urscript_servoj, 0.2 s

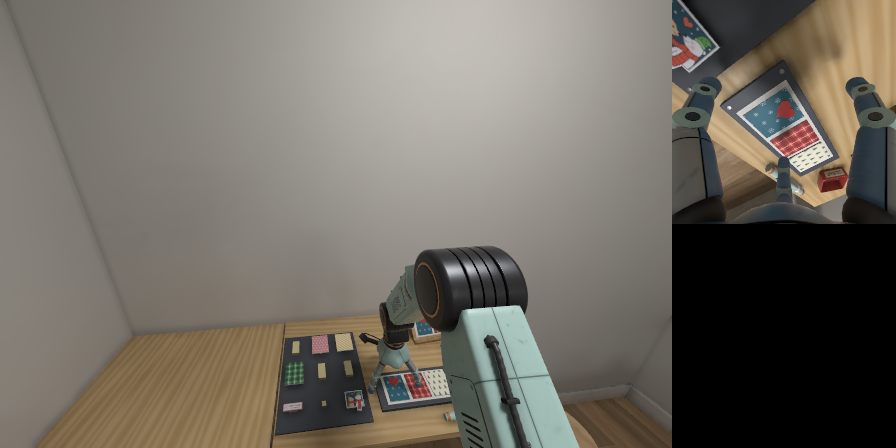R joints 18 33 104 -3 29 62, 485 -182 56, 11 -10 -99, 22 -97 12, 142, tips 0 -82 147, 70 41 147, -70 40 147. Torso joints 292. Base. Camera 58 175 739, 87 -35 -34, -37 -93 0
servoj([0.3178, 0.5740, 1.8147, -0.0577, 0.5098, 1.0813])
rq_move(0)
set_thumb([0.000, -0.082, 0.147])
set_index([0.070, 0.041, 0.147])
set_middle([-0.070, 0.040, 0.147])
set_torso([0.292])
set_base([0.000, 0.000, 0.0000])

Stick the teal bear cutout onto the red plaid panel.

servoj([0.2852, 0.5447, 1.8596, -0.0555, 0.4665, 1.1146])
rq_move(35)
set_thumb([0.000, -0.069, 0.146])
set_index([0.060, 0.034, 0.146])
set_middle([-0.060, 0.034, 0.147])
